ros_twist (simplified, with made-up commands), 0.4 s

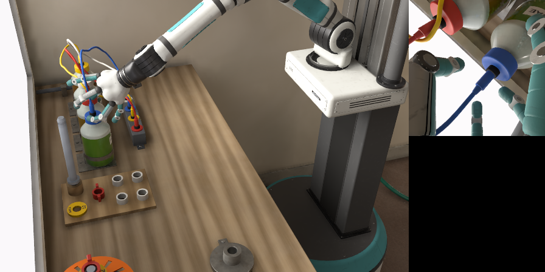R 863 46 208, 69 -35 -63, 42 91 -3, 67, tips 0 -41 146, 95 -31 141, 25 35 147, -25 34 146, -75 -24 152. Base. Camera 909 1335 998, -24 -77 -59, -95 30 0

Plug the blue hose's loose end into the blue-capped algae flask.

twist: {linear: {x: -0.110, y: 0.054, z: 0.122}, angular: {x: 0.10, y: 0.20, z: 0.00}}
gripper: {position: 0.069}
thumb: {thumb_x: 0.000, thumb_y: 0.000, thumb_z: 0.000}
index: {index_x: 0.000, index_y: 0.000, index_z: 0.000}
middle: {middle_x: 0.000, middle_y: 0.000, middle_z: 0.000}
ring: {ring_x: 0.000, ring_y: 0.000, ring_z: 0.000}
little: {little_x: 0.012, little_y: 0.003, little_z: 0.000}
cmd_vel: {linear: {x: 0.000, y: 0.000}, angular: {z: 0.000}}
